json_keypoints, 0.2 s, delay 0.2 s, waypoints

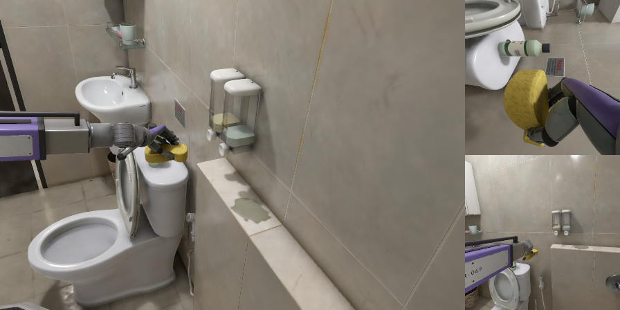R 622 -470 945, 37 -65 -66, 90 42 10, 44, tips 16 11 123, 21 73 123, 3 68 125, -13 60 120, -28 62 108. Camera -317 -949 1613, 81 21 -54, 30 -95 8
{"arm": {"points": [577.3, -392.1, 1025.0, 593.4, -483.2, 942.1, 651.2, -456.2, 948.5], "thumb": [15.5, 11.2, 123.1], "index": [20.6, 73.3, 123.4], "middle": [3.4, 67.5, 124.7], "ring": [-12.8, 60.0, 119.7], "little": [-27.5, 61.5, 107.9]}}

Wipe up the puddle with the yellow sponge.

{"arm": {"points": [498.6, -428.2, 1076.6, 517.2, -516.2, 993.5, 561.9, -496.6, 997.1], "thumb": [14.7, 20.3, 121.9], "index": [20.5, 67.5, 122.4], "middle": [4.0, 60.2, 122.5], "ring": [-12.6, 59.1, 119.5], "little": [-27.3, 62.0, 107.8]}}
